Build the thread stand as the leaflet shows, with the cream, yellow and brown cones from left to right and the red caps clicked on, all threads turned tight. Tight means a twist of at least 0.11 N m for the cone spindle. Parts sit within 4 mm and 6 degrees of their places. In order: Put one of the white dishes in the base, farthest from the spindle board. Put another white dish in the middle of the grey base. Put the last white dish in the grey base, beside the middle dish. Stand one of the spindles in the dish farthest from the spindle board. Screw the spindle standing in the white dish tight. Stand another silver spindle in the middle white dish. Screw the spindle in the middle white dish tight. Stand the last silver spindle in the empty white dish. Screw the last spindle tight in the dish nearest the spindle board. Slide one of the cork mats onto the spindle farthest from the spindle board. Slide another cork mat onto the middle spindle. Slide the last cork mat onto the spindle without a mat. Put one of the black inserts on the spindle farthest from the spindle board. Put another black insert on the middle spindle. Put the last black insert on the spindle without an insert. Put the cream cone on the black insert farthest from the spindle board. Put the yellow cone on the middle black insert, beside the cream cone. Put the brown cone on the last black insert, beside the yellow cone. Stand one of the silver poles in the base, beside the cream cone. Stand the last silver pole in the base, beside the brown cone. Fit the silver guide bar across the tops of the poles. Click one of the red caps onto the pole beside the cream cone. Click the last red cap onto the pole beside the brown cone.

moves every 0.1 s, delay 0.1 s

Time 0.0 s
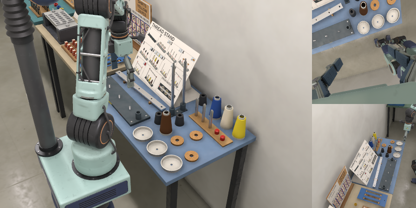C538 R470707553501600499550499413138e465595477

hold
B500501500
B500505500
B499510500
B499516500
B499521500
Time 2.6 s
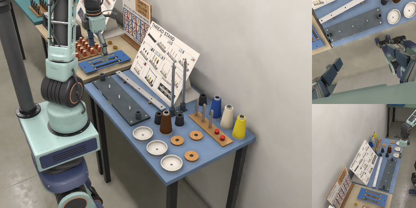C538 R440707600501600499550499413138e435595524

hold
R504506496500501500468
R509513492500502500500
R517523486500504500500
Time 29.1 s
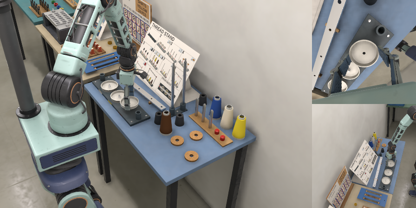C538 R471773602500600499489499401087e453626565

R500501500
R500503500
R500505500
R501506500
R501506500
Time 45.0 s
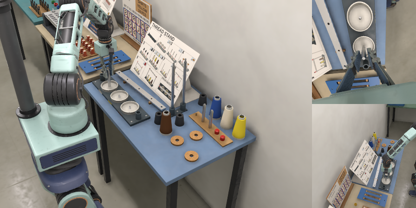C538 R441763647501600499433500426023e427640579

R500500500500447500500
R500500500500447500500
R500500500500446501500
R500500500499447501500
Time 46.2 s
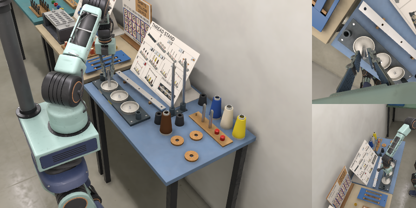C538 R441762647501600500599499511024e448641577

R500500501500446500500
R500500500500447500500
R500500499500447500500e517507497
R500500500500447501500
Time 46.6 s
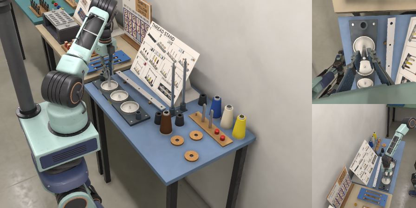C538 R441763647501600499560500580024e454644576

R500500500500448501500
R500501500500448500500
R500500500500447500500
R500500500500447500500
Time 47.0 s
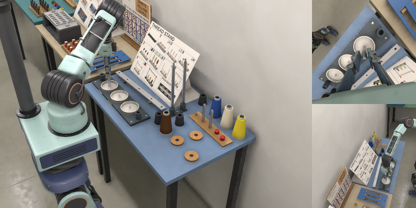C538 R441763647501600499485501599024e461648575

R500500501500446500500
R500501500500446500500
R499501500500446501500
R500500500500447501500
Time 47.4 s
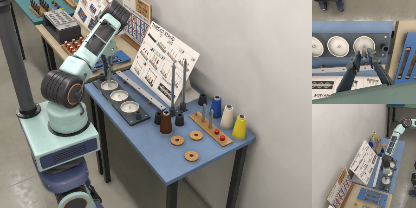C538 R441763648502600499418502558024e465652575

R500500500500450500476e511511498
R500500500500467500500
hold
R500500500500517500500
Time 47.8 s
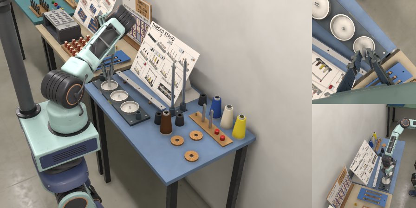C538 R441763648501600499400501493017e469656574

R500500500500542500500
R500500500500553500500
R500500500500555500500
R500500500500554499500
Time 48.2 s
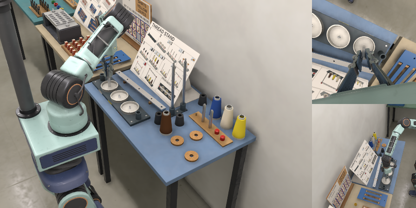C538 R441763647501600499409501541013e467653574

R500500500500553499500
R500500500500554499500
R500500500500554499500e489493502
R500500499500555499500
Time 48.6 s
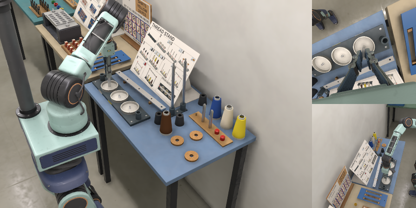C538 R441763648501600500466501594013e462648575

R500500499500554500500
R500500499499554500500
R500500499499554500500
R500500499499555500500
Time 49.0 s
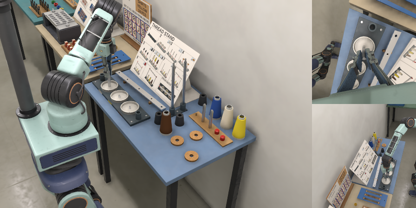C538 R441763648501600500546500589013e457645576

R500500499499554499500
R500500499499554499500
R500500499500555500500
R500499499500554500500
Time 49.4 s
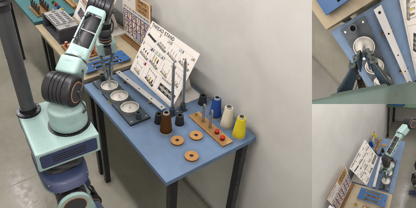C538 R441763648501600499593500537013e450643577

R500499499499554499500
R499499499499555499500
R499499499500554500500
R499499499500554500500
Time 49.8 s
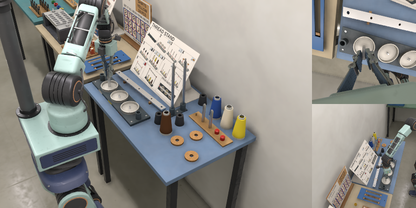C538 R442763648501600499585499448013e443641578

R499499499500555499500
R499499499499554499500
R499499499499553500500
R499499499500554500500e486500502
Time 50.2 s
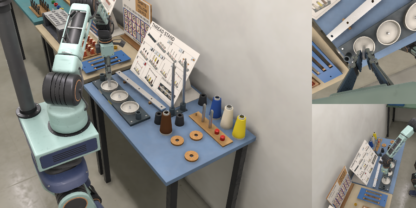C538 R442763647501600499521499402013e435640578

R499499500500554499500
R499499500500554499500
R499499500500554500500
R499499500500554500500
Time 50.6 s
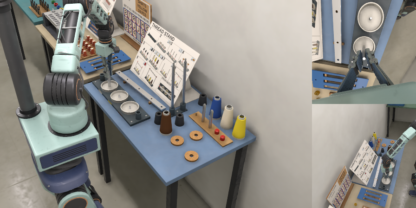C538 R442763647501600499443500418013e429640579

R499499500500554499500
R499499500500554499500
R500499500500551500500
R500499501500531500500
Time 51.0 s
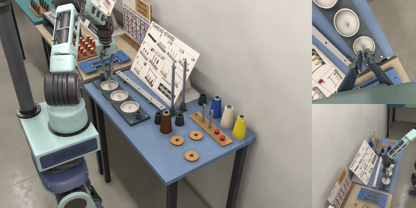C538 R441763647500600499401500486013e421641579

hold
hold
R500499501500500500500
hold
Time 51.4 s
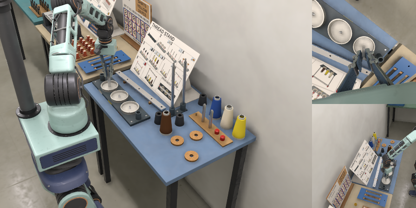C538 R441763647500600499401500513013e419642580

R500499501500499500510
R500499500500498500500
R500499500500493500500
R501500499500475500500
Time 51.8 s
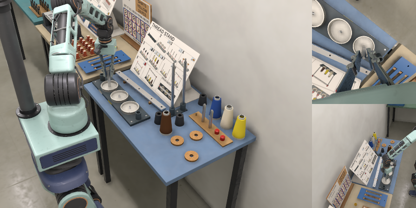C538 R441763647500600499401500511024e419642580

R501501499500456500500
R500501500500448500500
R500500500500447500500
R500500500500446500500
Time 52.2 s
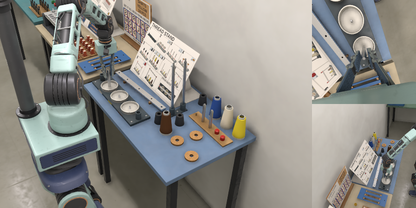C538 R441763647501600499413500450024e424641579

R500500499500446500500
R500500500500447500500
R500500500500446501500
R500500500500447501500
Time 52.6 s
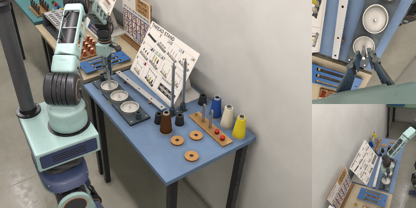C538 R441763647501600499467500405024e430640579

R500500500500447500500
R500500500500447500500
R500500500500446500500
R501500500500447500500
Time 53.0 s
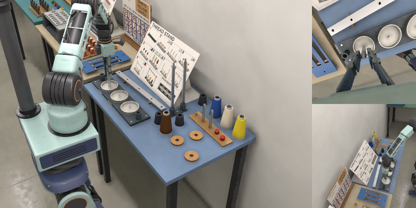C538 R441763647501600499554499416024e437640578

R500500500499447500500
R500500500499447500500
R500500500500447501500
R500500499500447501500
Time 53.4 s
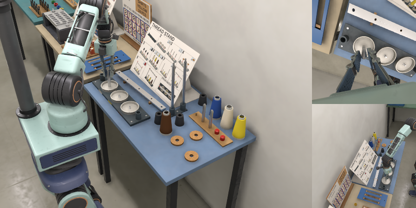C538 R441763647501600499598499481024e444641577

R500501500500446500500
R500501500500447500500
R500500500500447500500
R500500500500447500500
